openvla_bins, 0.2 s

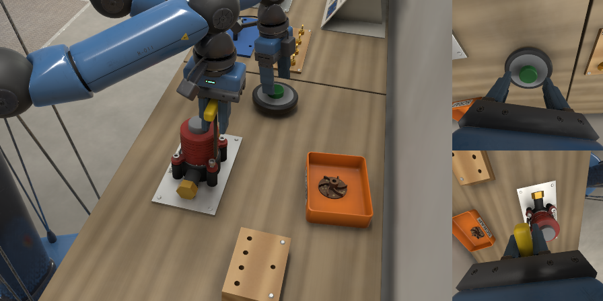R -20 -50 831, -1 72 70, -96 -20 19, 22. L 119 -165 1092, 12 77 63, 55 -57 60, 66. Base. Camera 711, 2 -72 -70

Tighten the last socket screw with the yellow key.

124 130 127 129 69 71 0 128 128 128 128 128 128 179 128 128 128
